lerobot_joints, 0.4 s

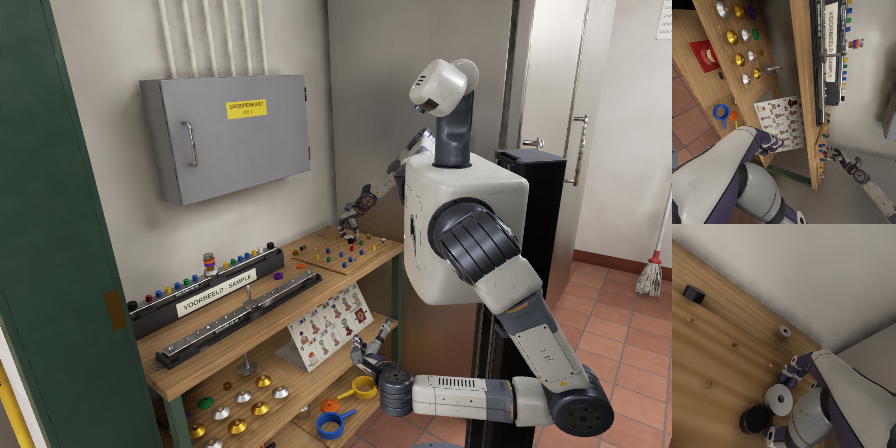R joints 65 112 -112 83 -102 12 -141, 224 -780 24, 0 -1 -100, 66 -75 1, 56, tips 15 10 124, 24 81 125, 6 80 125, -10 40 66, -21 39 60. L joints -36 7 -14 122 77 -64 45, 215 -45 53, -29 -92 26, -64 38 66, 96, tips 15 12 123, 21 -106 124, 4 -106 125, -13 -107 122, -28 -104 102. Torso joints 692. Base. Camera 313 818 662, -2 -94 -34, -100 4 -4
{"right_j1.pos": 65.5, "right_j2.pos": 111.8, "right_j3.pos": -112.3, "right_j4.pos": 82.8, "right_j5.pos": -102.4, "right_j6.pos": 12.2, "right_j7.pos": -141.1, "right_grip.pos": 58, "right_thumb_x.pos": 14.7, "right_thumb_y.pos": 10.3, "right_thumb_z.pos": 124.0, "right_index_x.pos": 23.7, "right_index_y.pos": 81.5, "right_index_z.pos": 125.5, "right_middle_x.pos": 6.1, "right_middle_y.pos": 80.3, "right_middle_z.pos": 125.2, "right_ring_x.pos": -9.9, "right_ring_y.pos": 40.3, "right_ring_z.pos": 66.3, "right_little_x.pos": -21.5, "right_little_y.pos": 38.9, "right_little_z.pos": 59.7, "left_j1.pos": -35.7, "left_j2.pos": 7.3, "left_j3.pos": -14.4, "left_j4.pos": 121.9, "left_j5.pos": 77.0, "left_j6.pos": -64.3, "left_j7.pos": 44.8, "left_grip.pos": 100, "left_thumb_x.pos": 15.0, "left_thumb_y.pos": 12.0, "left_thumb_z.pos": 123.1, "left_index_x.pos": 21.1, "left_index_y.pos": -105.7, "left_index_z.pos": 124.2, "left_middle_x.pos": 4.0, "left_middle_y.pos": -106.2, "left_middle_z.pos": 125.3, "left_ring_x.pos": -12.5, "left_ring_y.pos": -106.9, "left_ring_z.pos": 121.5, "left_little_x.pos": -28.1, "left_little_y.pos": -104.4, "left_little_z.pos": 102.2, "t1.pos": 691.5, "forward.pos": 0.0, "left.pos": 0.0, "turn_left.pos": 0.0}

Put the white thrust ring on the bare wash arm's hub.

{"right_j1.pos": 65.3, "right_j2.pos": 111.7, "right_j3.pos": -112.3, "right_j4.pos": 82.8, "right_j5.pos": -102.0, "right_j6.pos": 12.3, "right_j7.pos": -141.4, "right_grip.pos": 48, "right_thumb_x.pos": 14.7, "right_thumb_y.pos": 14.9, "right_thumb_z.pos": 124.0, "right_index_x.pos": 23.9, "right_index_y.pos": 76.7, "right_index_z.pos": 125.5, "right_middle_x.pos": 6.2, "right_middle_y.pos": 76.5, "right_middle_z.pos": 125.2, "right_ring_x.pos": -9.9, "right_ring_y.pos": 40.4, "right_ring_z.pos": 66.4, "right_little_x.pos": -21.2, "right_little_y.pos": 39.0, "right_little_z.pos": 59.8, "left_j1.pos": -35.7, "left_j2.pos": 7.3, "left_j3.pos": -14.4, "left_j4.pos": 122.0, "left_j5.pos": 76.9, "left_j6.pos": -64.3, "left_j7.pos": 44.9, "left_grip.pos": 100, "left_thumb_x.pos": 15.0, "left_thumb_y.pos": 11.9, "left_thumb_z.pos": 123.1, "left_index_x.pos": 21.1, "left_index_y.pos": -105.6, "left_index_z.pos": 124.2, "left_middle_x.pos": 4.0, "left_middle_y.pos": -106.2, "left_middle_z.pos": 125.3, "left_ring_x.pos": -12.6, "left_ring_y.pos": -106.9, "left_ring_z.pos": 121.5, "left_little_x.pos": -28.2, "left_little_y.pos": -104.4, "left_little_z.pos": 102.2, "t1.pos": 691.4, "forward.pos": -0.1, "left.pos": -0.1, "turn_left.pos": 0.0}
